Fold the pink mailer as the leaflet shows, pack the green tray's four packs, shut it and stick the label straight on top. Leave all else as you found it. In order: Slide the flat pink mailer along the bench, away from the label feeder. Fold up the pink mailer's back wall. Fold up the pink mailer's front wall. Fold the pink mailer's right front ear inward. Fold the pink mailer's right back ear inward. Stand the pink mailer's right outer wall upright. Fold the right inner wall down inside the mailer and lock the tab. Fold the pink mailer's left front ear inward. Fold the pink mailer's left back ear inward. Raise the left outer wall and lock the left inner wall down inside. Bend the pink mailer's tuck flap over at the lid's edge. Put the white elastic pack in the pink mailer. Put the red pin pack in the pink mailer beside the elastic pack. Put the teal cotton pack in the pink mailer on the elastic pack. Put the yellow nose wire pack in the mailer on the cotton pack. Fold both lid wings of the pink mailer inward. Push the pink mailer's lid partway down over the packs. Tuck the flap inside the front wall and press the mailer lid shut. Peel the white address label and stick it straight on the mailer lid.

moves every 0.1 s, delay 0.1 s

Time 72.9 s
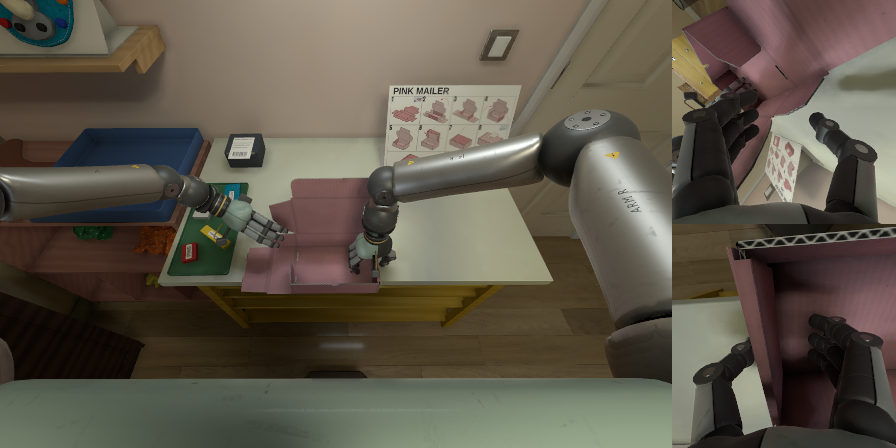C555 R523675334501600500400500496055t500463645i523536646m500536646r477536646e582561319 L458662350576564491460557572060t500539645i523462646m500462647r477462646e383563298 E500555

L503500481489479499500
R501515498i500507502m500505502 L502498480488477499500
L507499480488477498500
Rr500506501 L515499479488478497500
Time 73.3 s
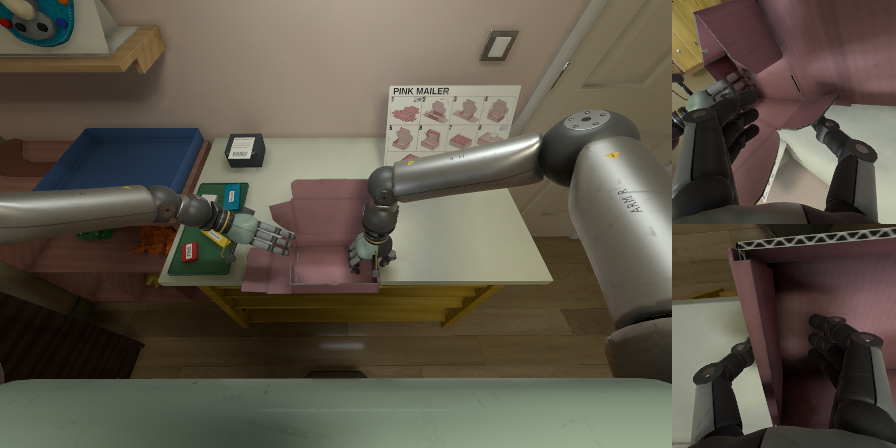C555 R523675334501600500400501496055t500463645i523536646m500536646r477536646e582561319 L462663342578563505442567546060t500540645i523462646m500462647r477462646e373568286 E500555

L523498481491481496500t500499500
L528498485497488497500
L531499493501493497500
L533500503503496498500
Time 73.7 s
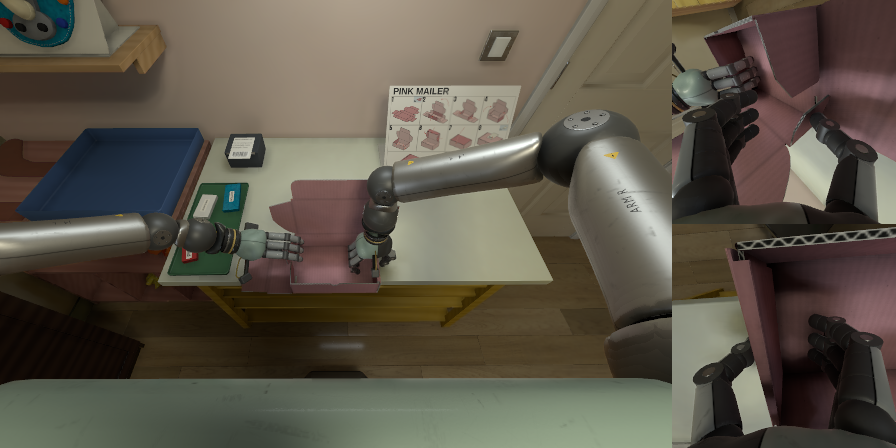C555 R523675334501600500400501496055t500463645i523536646m500536646r477536646e582561319 L470662336578561517437573526060t500540645i523462646m500462647r477462646e371571282 E500555

L531501513505497498500
L526501521506497498500
L517502520505497499500t500498500
L508501512e508502509
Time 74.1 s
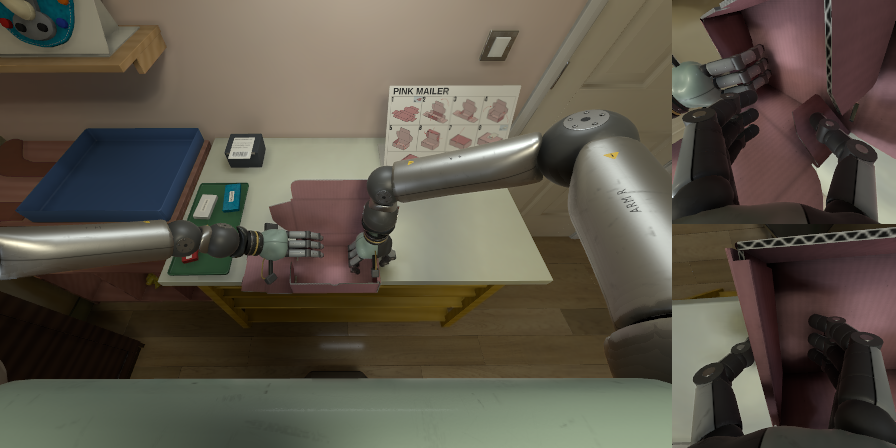C555 R523675334501600500400501496055t500463645i523536646m500536646r477536646e582561319 L484663342578556526438574527060t500540645i523462646m500462647r477462646e377578287 E500555

L494498496499501500500
L477494479495503501500
Rr500506502 L463494474493505502500
L454497484494505502500t500501500
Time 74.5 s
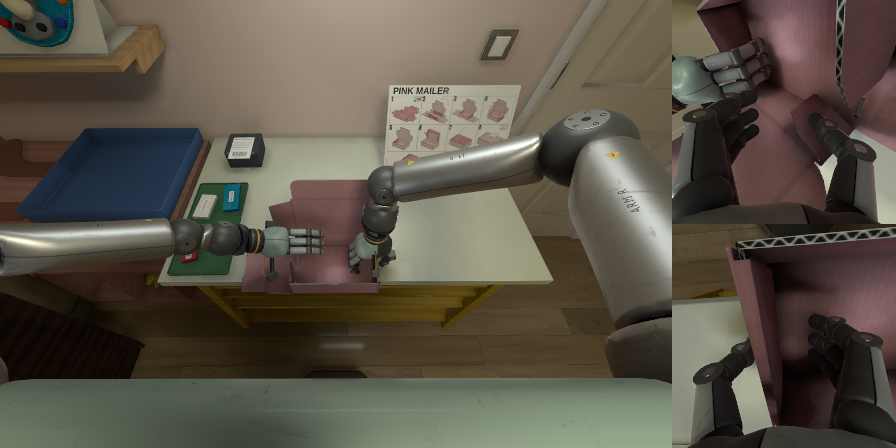C555 R523675334501600500400501496055t500463645i523536646m500536646r477536646e582561319 L478661337578558523438574526058t500538645i523462646m500462647r477462646e371572282 E500555

L453502487493502501500
Rr500506501 L457505478490495498500
Ri500508502 L461507469488490496500
L463507464487488496500
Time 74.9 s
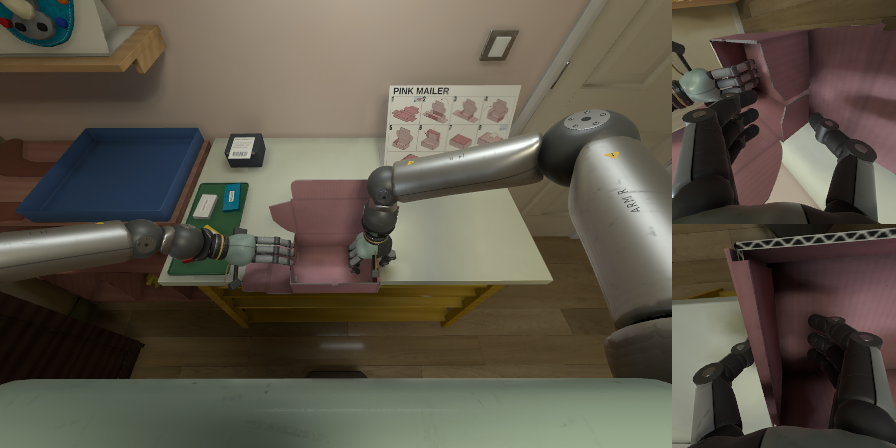C555 R523675334501600500400501496055t500463645i523535646m500536647r477536647e582561319 L459662328578560517438577515059t500539645i523462646m500462647r477462646e363568269 E500555

L465507462487487495500
L466508463487487495500
L473506471490489496500
L489502487495495498500
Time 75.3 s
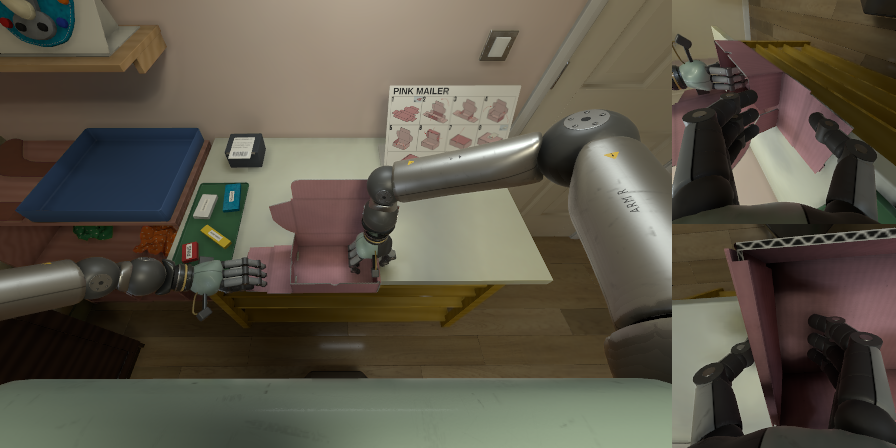C555 R523675334501600500400501496055t500463645i523535646m500536647r477536647e582561320 L445665314579558521443581491059t500539645i523462646m500462647r477462646e358566255 E500555

Ri500509502 L499501498
Rr500506501
Rm500506502
hold
